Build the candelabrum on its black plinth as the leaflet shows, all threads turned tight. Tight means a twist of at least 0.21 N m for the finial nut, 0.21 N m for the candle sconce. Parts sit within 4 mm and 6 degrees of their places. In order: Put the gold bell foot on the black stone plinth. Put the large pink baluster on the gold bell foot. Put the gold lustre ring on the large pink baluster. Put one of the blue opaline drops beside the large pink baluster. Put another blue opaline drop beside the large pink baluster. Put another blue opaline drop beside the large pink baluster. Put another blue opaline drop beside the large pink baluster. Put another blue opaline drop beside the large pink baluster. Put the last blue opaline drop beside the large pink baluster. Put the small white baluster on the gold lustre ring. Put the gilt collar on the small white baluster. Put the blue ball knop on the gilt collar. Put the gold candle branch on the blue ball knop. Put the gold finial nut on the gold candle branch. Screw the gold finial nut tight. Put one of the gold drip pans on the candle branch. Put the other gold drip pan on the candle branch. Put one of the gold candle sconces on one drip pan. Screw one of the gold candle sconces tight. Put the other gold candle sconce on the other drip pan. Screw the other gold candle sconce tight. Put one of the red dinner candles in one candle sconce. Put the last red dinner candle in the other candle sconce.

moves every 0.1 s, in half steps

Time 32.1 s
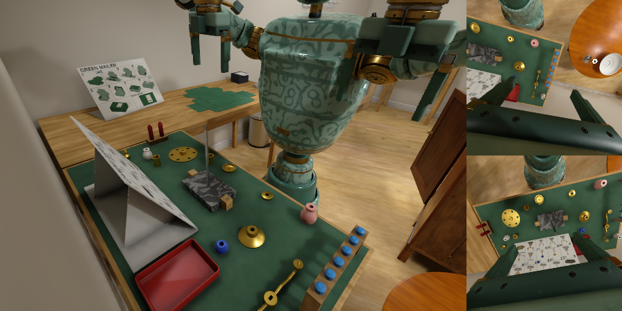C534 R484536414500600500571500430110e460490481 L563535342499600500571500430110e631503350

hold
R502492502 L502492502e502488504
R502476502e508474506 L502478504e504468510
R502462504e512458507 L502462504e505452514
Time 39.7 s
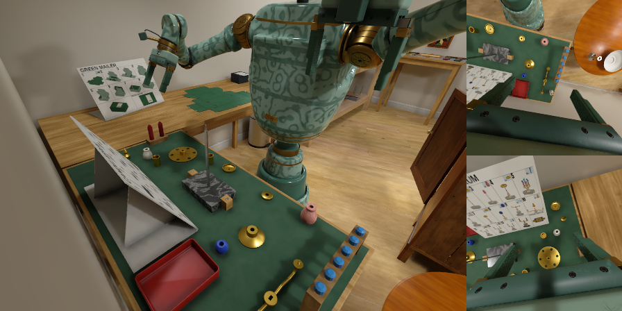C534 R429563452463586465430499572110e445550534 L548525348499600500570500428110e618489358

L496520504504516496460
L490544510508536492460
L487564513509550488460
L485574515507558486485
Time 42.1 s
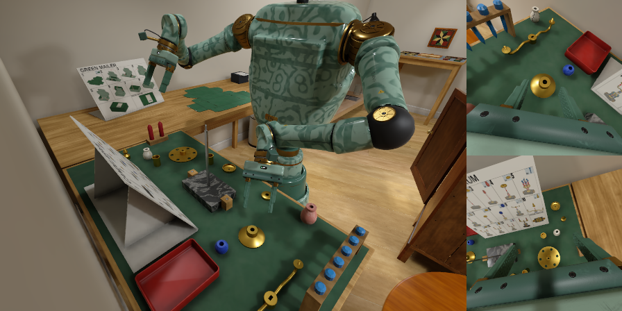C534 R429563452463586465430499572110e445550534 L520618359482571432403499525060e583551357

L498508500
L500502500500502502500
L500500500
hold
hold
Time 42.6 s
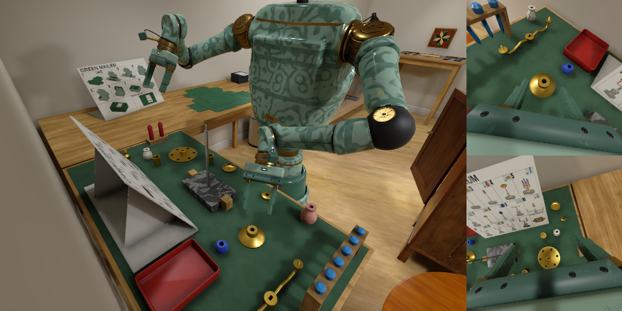C534 R429563452463586465430499572110e445550534 L519619359480571432404499527060e584551357

L495520484
L488542469500502500500
L488550465e490504504
L490546466
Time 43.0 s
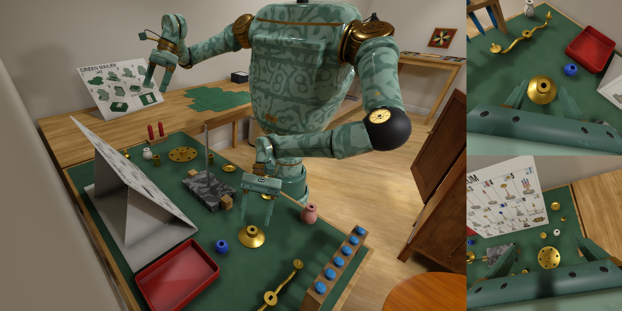C534 R429563452463586465430499572110e445550534 L517627354480571432404499527060e582552358

L493528478500500502500
L498512492500500502460
L502504498500500500460
L502500498500500500460
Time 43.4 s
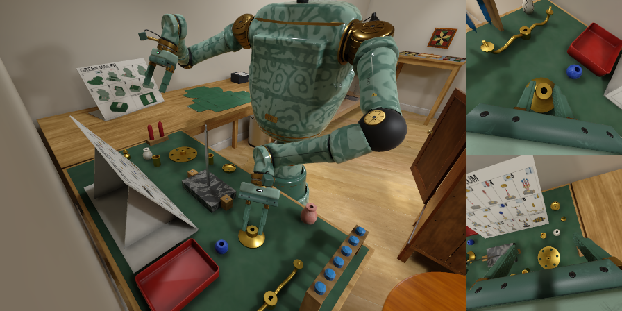C534 R429563452463586465430499572110e445550534 L516631351480570432404499527032e581553358

L500500500500500500490
L500500500500500500490
L500500500500500500490
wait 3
L500472502
L496446510500502500500
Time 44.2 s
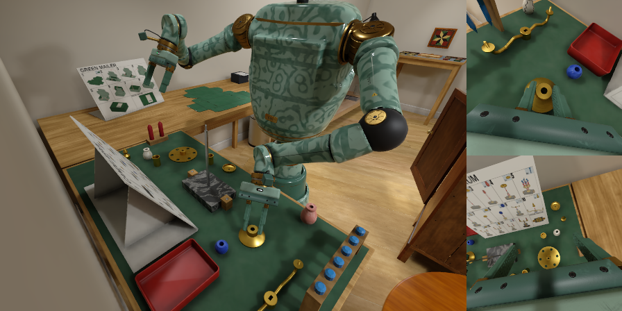C534 R429563451463586465430499572110e445550534 L517629351480571432404499527031e582552358

L488436533500508500500
L481436559500514500500
L476438575500518500500e476486501
L472440583500520500500e466488504
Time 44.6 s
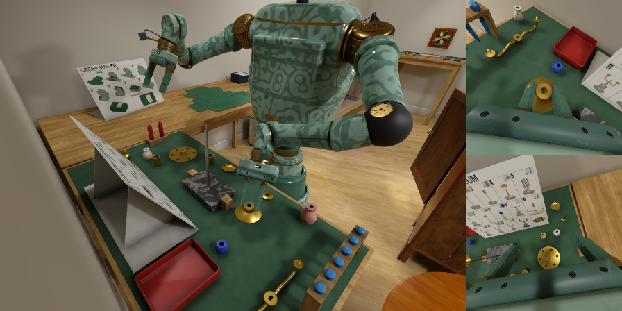C534 R429563452463586465430499572110e445550534 L513615362473571435407499536031e580549357

L470440590500520500500
L468438590500520500500
L466438590500520500500
L466440588500520500500
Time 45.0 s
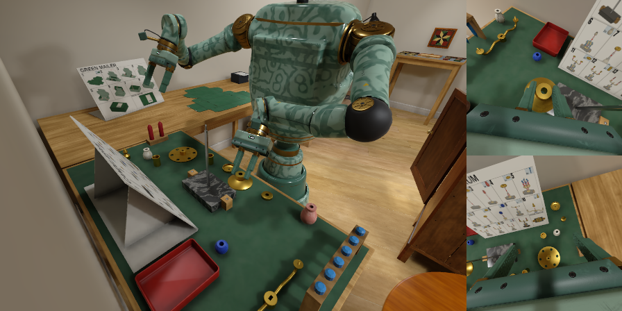C534 R429563452463586465430499572110e445550534 L506602382464571440414499550031e570548360

L462438586500520500500
L460436582500518500500e429474529
L456436578500514500500
L452434576500514502500
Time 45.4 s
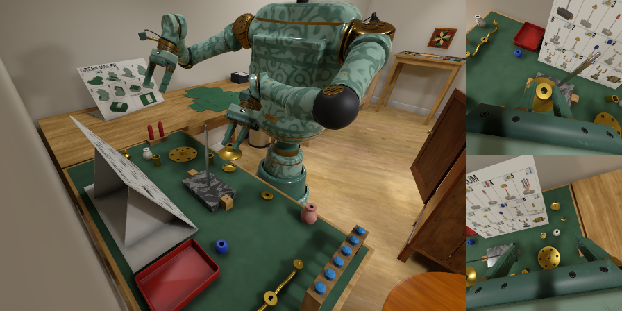C534 R429563451463586465430499572110e445550534 L498589400457572445421499561031e555543366

L447430569500518502500
L443428559500522502500
L438430539498528502500
L437430519498534502500
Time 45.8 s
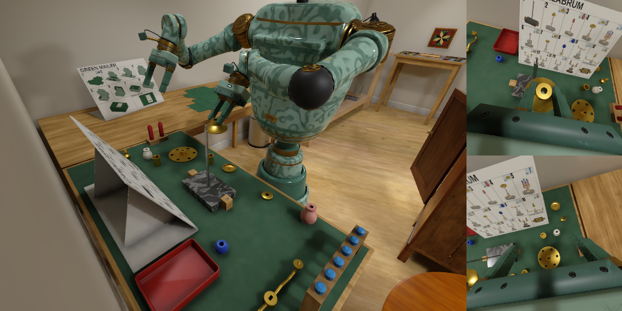C534 R429563452463586465430499572110e445550534 L485574413448571453432499574031e544536373

L444440501498534504500
L453454490498530504500e517512485
L469470489498520504500
L486484493498510502500
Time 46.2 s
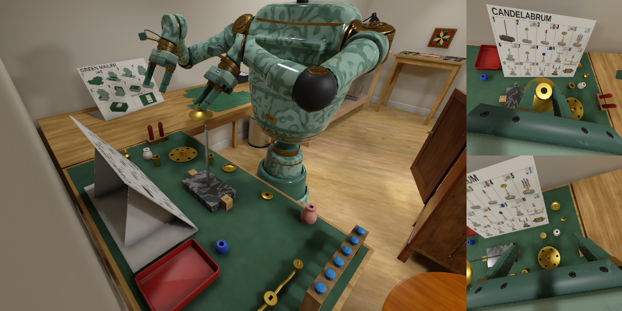C534 R429563451463586465430499572110e445550534 L474564413438570465450499586031e546536371

L496492496
L500496498500502502500
hold
hold
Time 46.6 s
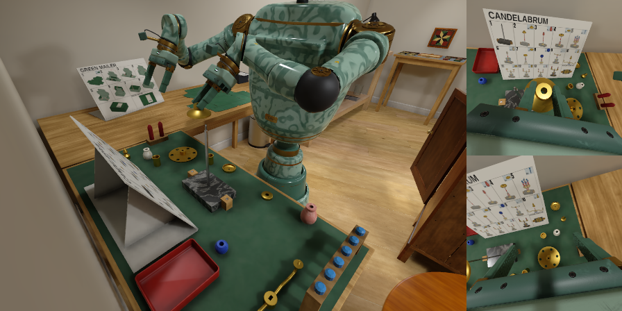C534 R429563452463586465430499572110e445550534 L474563412437570466452499587031e547537370

hold
L511498481
L520498459
L527500443
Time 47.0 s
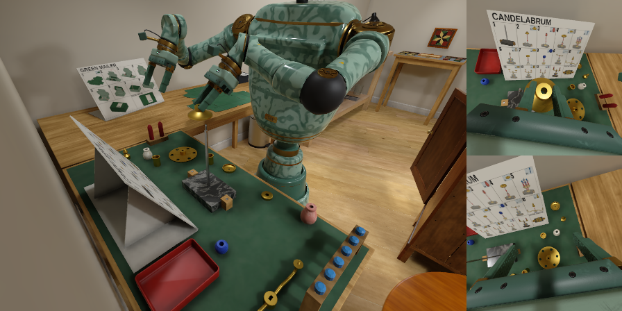C534 R429563452463586465430499572110e445550534 L476563408437569466452499588031e551537367

L529500441500498498500
L522502459
L513506475
L506514490
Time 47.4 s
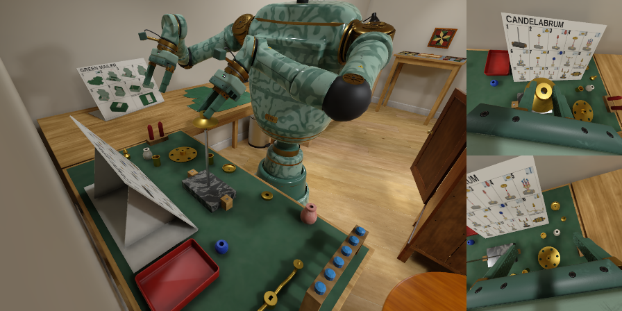C534 R429563452463586465430499572110e445550534 L480564398438570465451499587031e560538361

L502518498
hold
hold
L502498502
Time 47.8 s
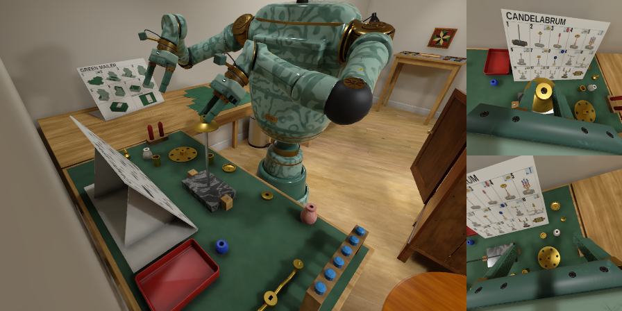C534 R429563452463586465430499572110e445550534 L480566398438570465451499587031e560539361

hold
hold
hold
L500526500
L500556500
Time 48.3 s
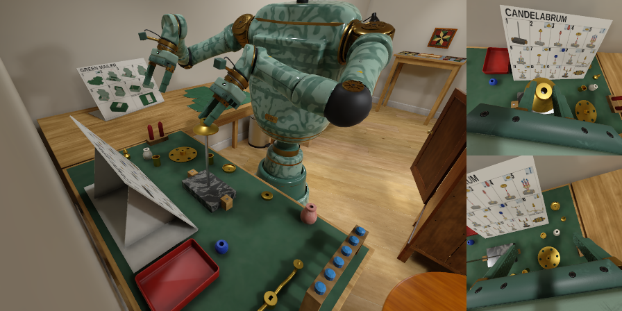C534 R429563452463586465430499572110e445550534 L480571398438570465451499587031e561541362

L502580500
L504590502
L504596502
L502596502
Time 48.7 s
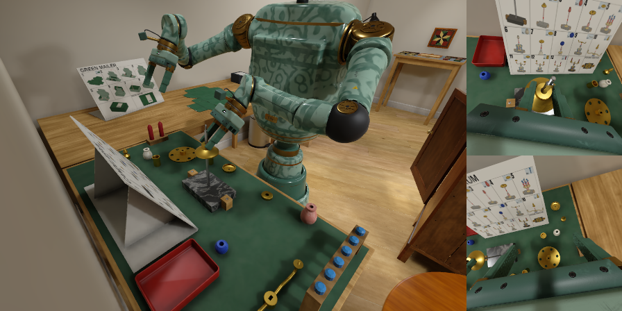C534 R429563452463586465430499572110e445550534 L480591397438570465451499587031e564552364

L502596502
L504596502
L504594502
L502592502
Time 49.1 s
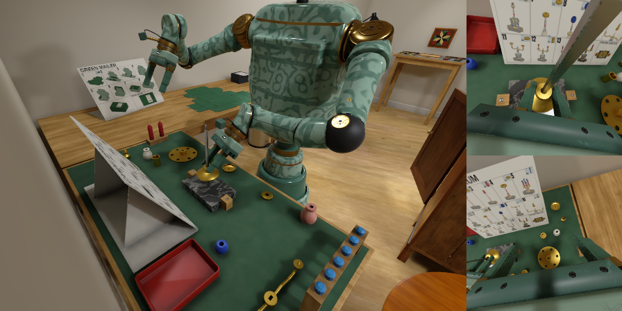C534 R429563452463586465430499572110e445550534 L480613397438570465451500587031e567561368

L502574500
L504550500
L504528502
L502512500500500500519
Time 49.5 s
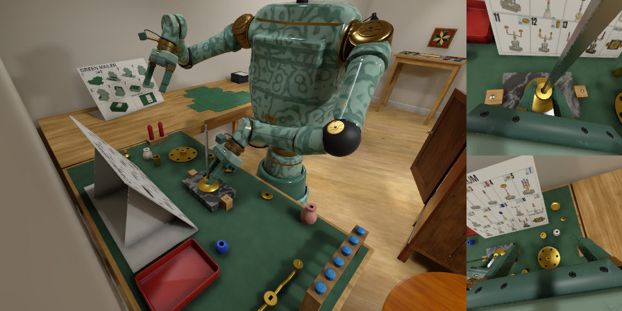C534 R429563452463586465430499572110e445550534 L480623397437570465451499587031e568565371

L502504500
hold
hold
hold
hold
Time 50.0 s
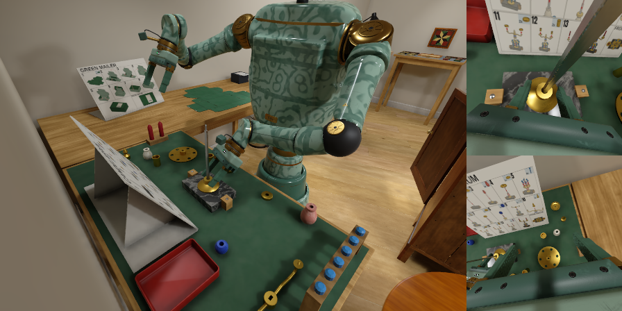C534 R429563452463586465430499572110e445550534 L480623397437570465451499587050e568565371

L516476509
L535456516500500500528
L548458508500500498500
L560472491502500496500
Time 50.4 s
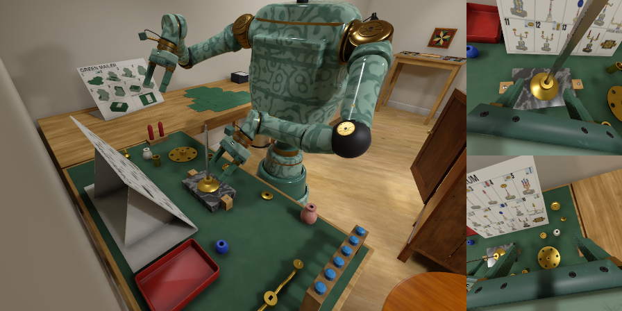C534 R429563452463586465430499572110e445550534 L488616399438571466451499587078e572564368

L575484470504498494500
L590494456504498494500
L598498449504498494500
L600498449504496492500
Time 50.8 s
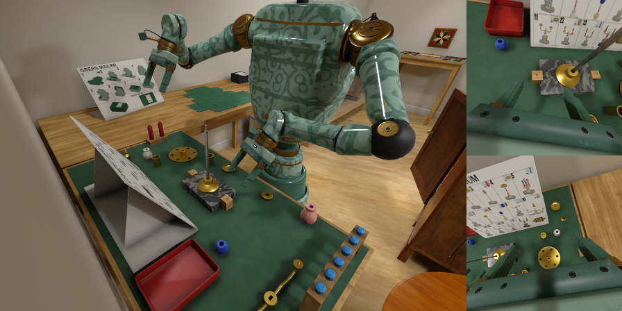C534 R429563451463586465430499572110e445551534 L508614389442574467450499587078e590559360

L600496449504494492500
L598494449504492494500
L600494447502490498500
L600494449500488498500
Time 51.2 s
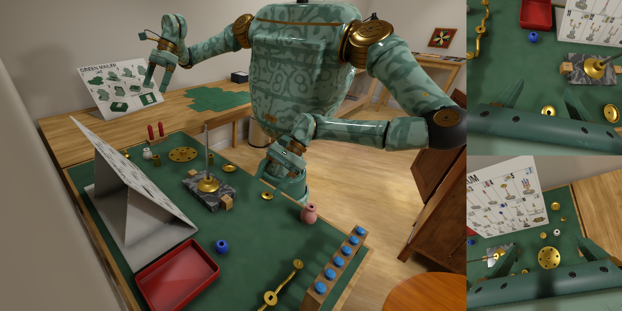C534 R429563451463586465430499572110e445551534 L530613378446577465444499583078e613550356

L602496455500486500500
L602500461498484502500
L603510475496484504500
L602522491494486506500
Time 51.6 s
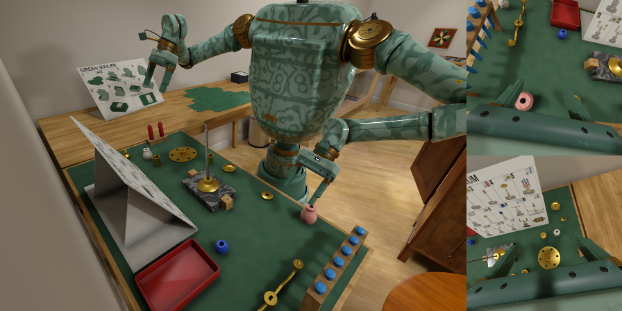C534 R429563452463586465430499572110e445551534 L553615371449575458435499576078e634540361

L592532506492488506500
L577536514492490506500
L549526514494492506500
L522512509
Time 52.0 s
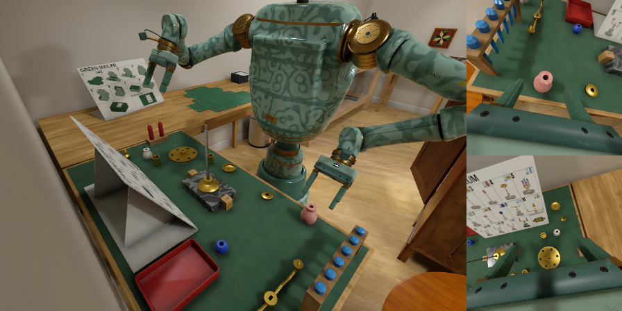C534 R429563452463586465430499572110e445550534 L567621374448570451430499572078e642539366

L508506506
L504502502
hold
hold
hold
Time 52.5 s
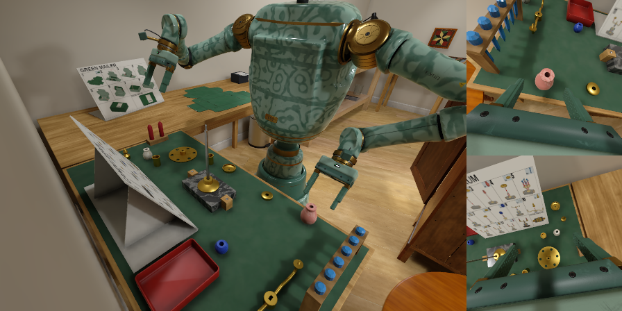C534 R429563452463586465430499572110e445550534 L568622374449571451430499572078e643539366

L488520491498500500500e480516491
L477540481
L473550475498500500500
L475550477
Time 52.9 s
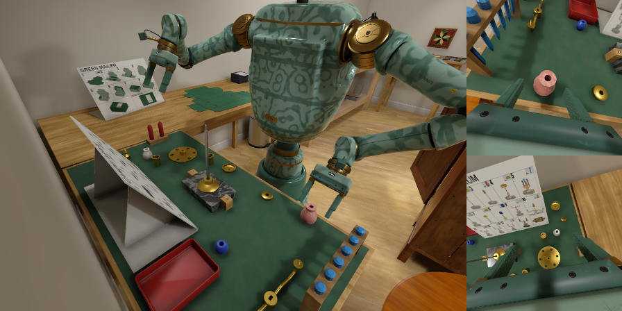C534 R429563451463586465430499572110e445550534 L564629370448570450430500572078e637545364

L481534485
L492518492
L496508496
L498504498500500500460
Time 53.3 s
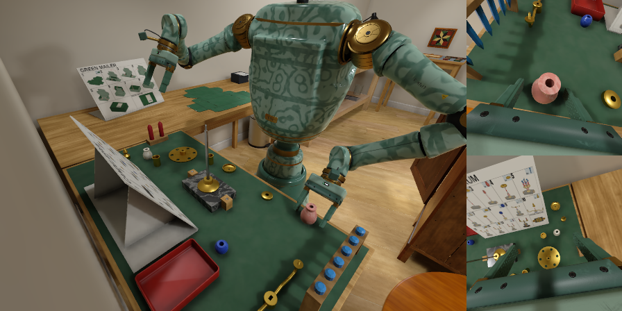C534 R429563452463586465430499572110e445550534 L561634368448570450430500572078e634548363

L498502498500500500460
L500502500500500500460
L500502500500500500460
L500502500500500500490
L500502500500500500490
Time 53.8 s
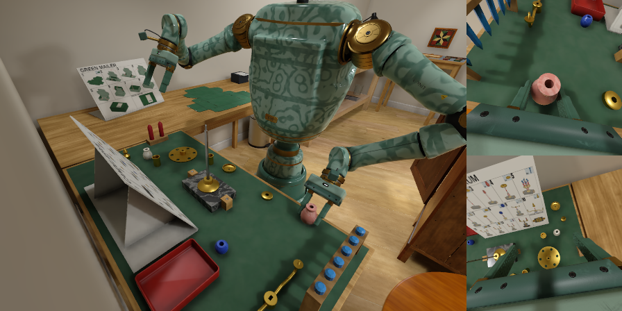C534 R429563452463586465430499572110e445550534 L560635367448569450430500572047e633549363

L500502500500500500490
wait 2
L498474500500502500500
L492448502502504500500
L478440507500512502500
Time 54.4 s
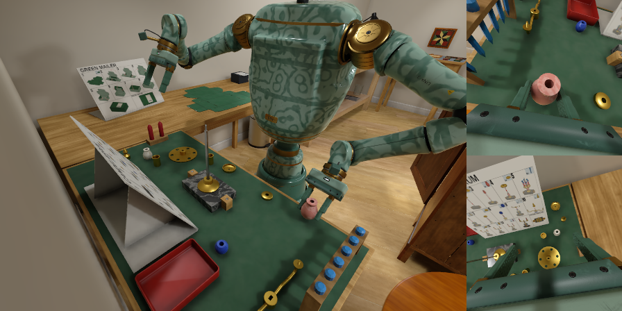C534 R429563451463586465430499572110e445550534 L559628368447570452432499574047e635545363

L463446512498522502500
R500500502 L447448517500528502500
L441448521500532502500
L439446523498536502500
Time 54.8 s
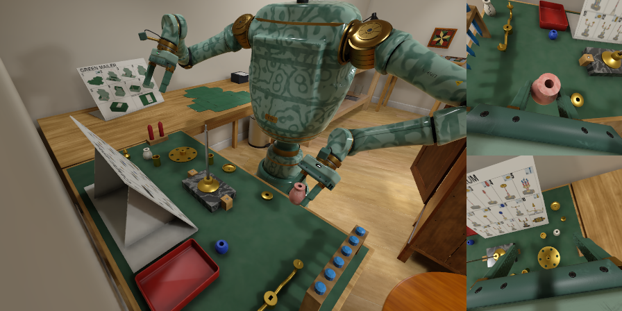C534 R429563452463586465430499572110e445550534 L547616372437569465451499587047e636540362

L441446523500536500500
L441446523500536500500e481476485
L441446525500536502500e477476483
L443446525500536502500
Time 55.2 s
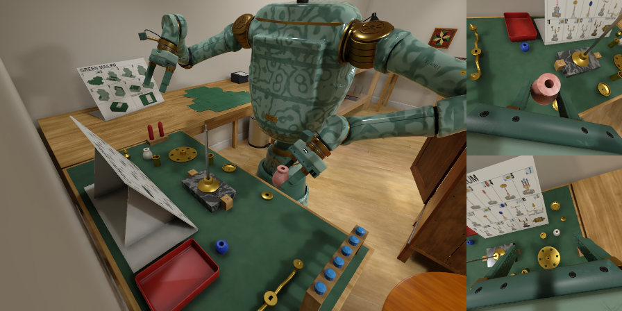C534 R429563452463586465430499572110e445550534 L536606376430569481473500596047e632535358

L445446525500536500500
L443442527500534500500
L439436529500534500500
L435430531500534500500
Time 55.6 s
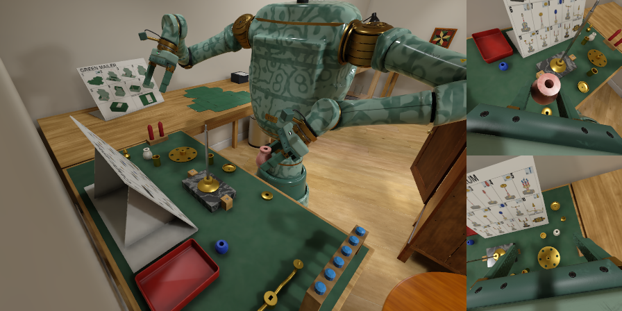C534 R429563452463586465430499572110e445550534 L523593382428569500500500600047e624529354

L431426531498530500500
L431426531498526500500
L433426531500522500500
L439430529500516500500e430436493
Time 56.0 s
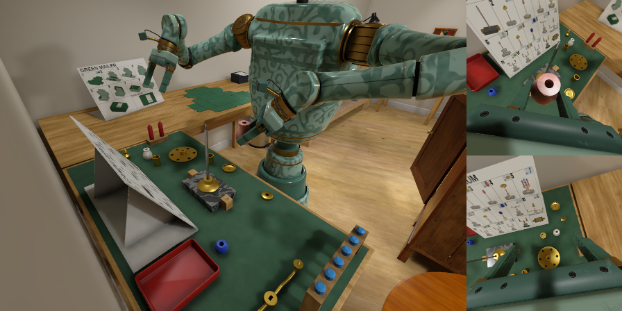C534 R429563452463586465430499572110e445550534 L505575390430569515522500598047e608518349

L447438527500514500500e440442499
L465458518e460462502
L482476507500504500500e478482503
L494488502e496492500
